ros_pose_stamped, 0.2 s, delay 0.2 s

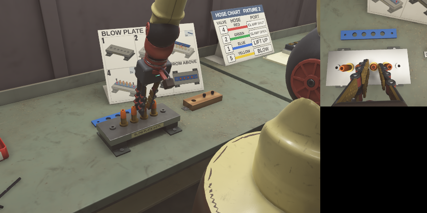R 528 -218 964, 33 -12 -94, -34 -94 0, 24. Base. Camera 34 384 1392, 51 -71 -49, -81 -58 0
pose: {position: {x: 0.5284, y: -0.2177, z: 0.9636}, orientation: {x: 0.969, y: -0.167, z: 0.177, w: 0.031}}
gripper: {position: 0.0236}
base: {forward: 0.0000, left: 0.0000, turn_left: 0.000}

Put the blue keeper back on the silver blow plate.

pose: {position: {x: 0.5247, y: -0.2150, z: 1.0057}, orientation: {x: 0.978, y: -0.119, z: 0.168, w: 0.040}}
